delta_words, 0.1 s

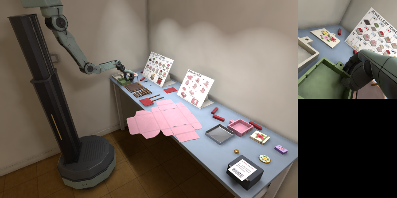R -258 795 1789, 0 100 0, 84 0 55, 22, tips 19 36 148, 31 77 150, 8 77 150, -13 48 80. Base. Camera 824, -2 50 86, 100 5 0

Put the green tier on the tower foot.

R right 0 close 2t500501500i500498500m500498500r500500500 B500500500
